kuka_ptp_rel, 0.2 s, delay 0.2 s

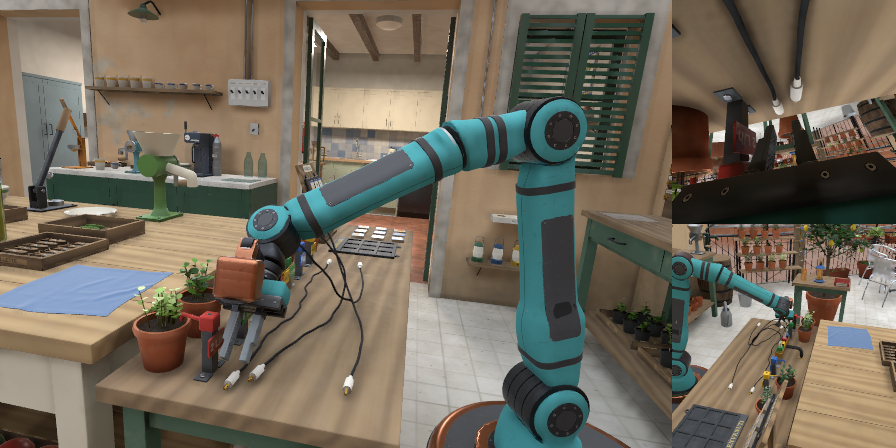R joints -6 6 112 52 57 -98, 707 221 50, 16 68 -71, -97 23 0, 22. Camera 581 793 382, -3 -98 -20, -100 2 6

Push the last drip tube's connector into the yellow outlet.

PTP_REL {A1 0.04, A2 -0.01, A3 0.06, A4 0.02, A5 0.00, A6 -0.07}
